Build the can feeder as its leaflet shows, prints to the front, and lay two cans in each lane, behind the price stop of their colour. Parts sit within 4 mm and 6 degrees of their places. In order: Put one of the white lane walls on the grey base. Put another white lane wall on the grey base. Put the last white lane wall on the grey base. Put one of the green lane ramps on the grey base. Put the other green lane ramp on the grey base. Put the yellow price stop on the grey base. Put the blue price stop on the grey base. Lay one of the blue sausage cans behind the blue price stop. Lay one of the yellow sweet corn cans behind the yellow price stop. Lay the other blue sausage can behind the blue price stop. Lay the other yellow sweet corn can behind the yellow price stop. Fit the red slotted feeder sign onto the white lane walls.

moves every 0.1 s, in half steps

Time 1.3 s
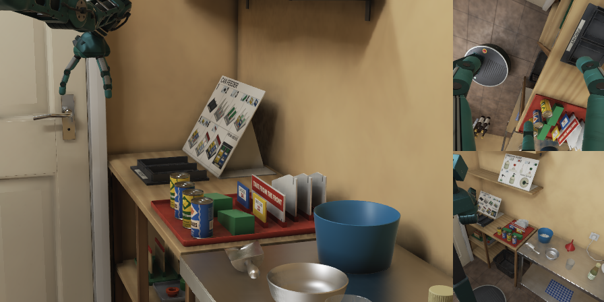C512 R407570776500600500599500514148t500416653i573542653m427542653e402513717

hold
Rt500498499i502501499m498501499
Rt500491495i508505495m492505495
Rt500483489i515509490m485509490
Rt500479485i518511487m482511487
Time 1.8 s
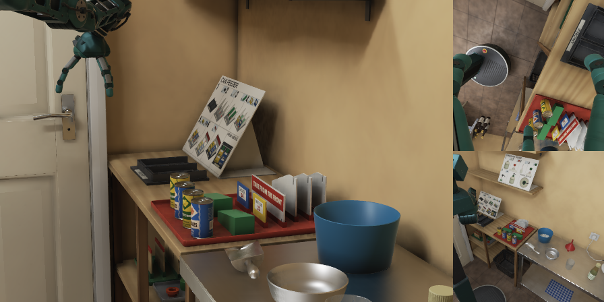C512 R407570776500600500599500514148t500403645i583548646m417548646e402513717

Rt500483488i515508489m485508489
Rt500493493
hold
hold
R503498500500502500500t500502502
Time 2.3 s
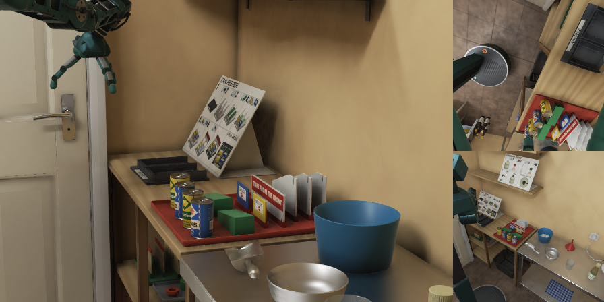C512 R407570776500600500599500514148t500392635i594555638m406555638e402513717

R513488502500510500500t500508507i494497503m506497503
R531480500500520497500t500512510i489494508m511494508
R560500481496530499500t500511509i489494508m511494508
R583528459492534500500t500510508i491495507m509495507
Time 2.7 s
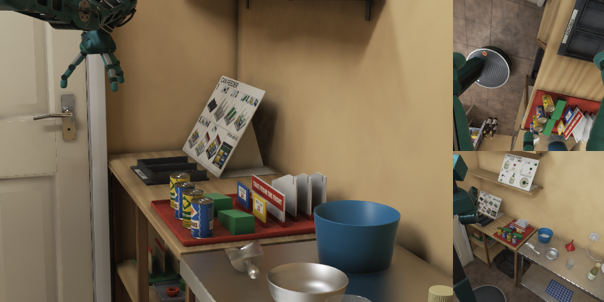C512 R413568775501600499600499500148t500403645i586549644m414549644e405514715

R597546442490536501500t500509506i491495507m509495507
R598550432490534501500t500510506i488493507m512493507
R593552423487530501500t500510503i488493505m512493505
R589550419487528501500t500508501i488493502m512493502
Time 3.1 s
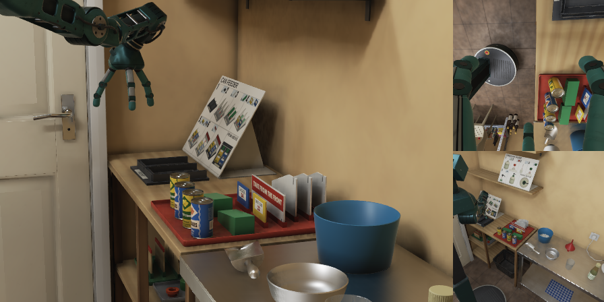C512 R434578761498600491597499476148t500416652i573542652m427542652e416523706

R587548415489528500500t500506500i491495501m509495501
R585546412489528500500i490494500m510494500
R582542406489528500500t500504500i490494500m510494500
R579540403489528500500t500508500i490494500m510494500
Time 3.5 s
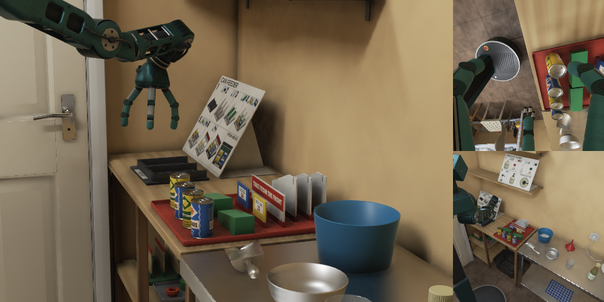C512 R449587744495599484591498458130t500422652i561535653m439535653e426530695

R575538399489528500500t500510500i490494500m510494500
R572534396490528498500t500510500i490494500m510494500
R569532393492530497500t500509500i490494500m510494500
R566530391492530497500t500509500i490494500m510494500
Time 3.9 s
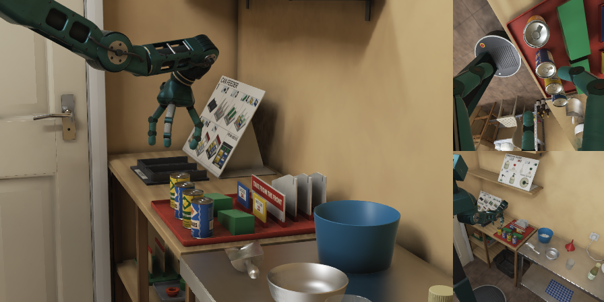C512 R465595722491597478580494440103t500434653i549528652m451528653e433535682

R562526389490530496500t500509500i490494500m510494500
R559522386490530496500t500509500i490494500m510494500
R555518382492530494500t500510500i490494500m510494500
R551514380493530496500t500509500i489494500m511494500
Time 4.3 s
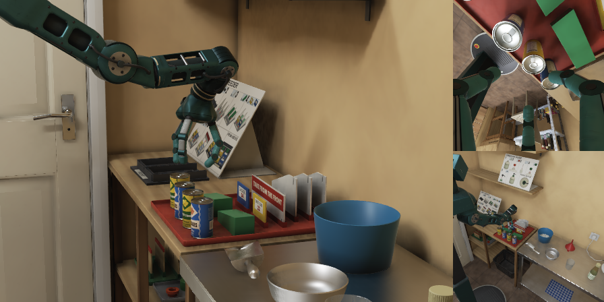C512 R480601694488596474562487422073t500447653i535520653m465520653e437540668

R547510379492532494500t500512500i489494500m511494500
R543508378492532494500t500512500i489494500m511494500
R537504375493532493500t500512500i495497500m505497500
R533500373493532493500t500512500i495497500m505497500
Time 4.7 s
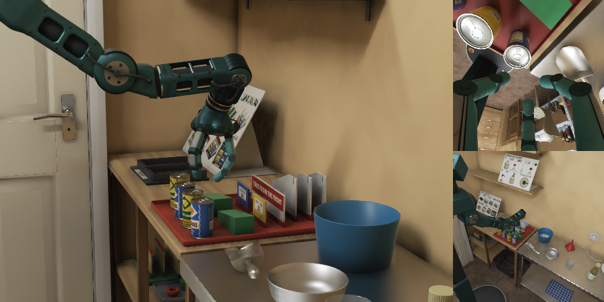C512 R489603667485595473541481411045t500462653i524514653m476514653e440543653

R526498372490532493500t500512500
R523494372490530493500t500503499i498499499m502499499
R516492370492530491500t500508497i487493495m513493495
R510490370490532490500t500503500i499500500m501500500
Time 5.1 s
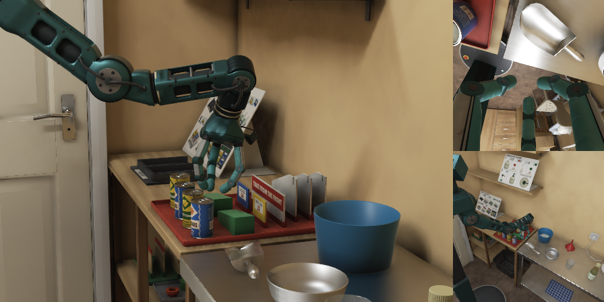C512 R493602643483594471521475406035t500471652i521512652m480512652e440545639

R505488370489532489500
R502484373489530489500t500501501
R496480373489530489500
R492478371490532487500
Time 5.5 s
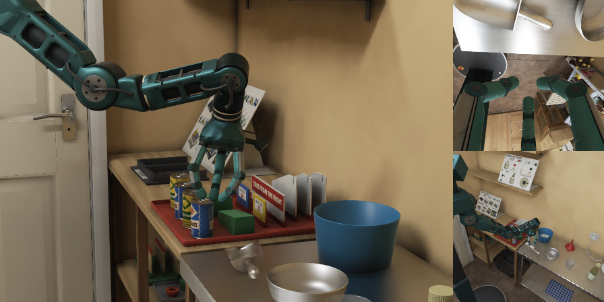C512 R493599615484593468496467406030t500475652i520511652m480511652e437547626

R489476371489532486500
R486474374487532484500
R482472375486532483500
R478470377486532483500
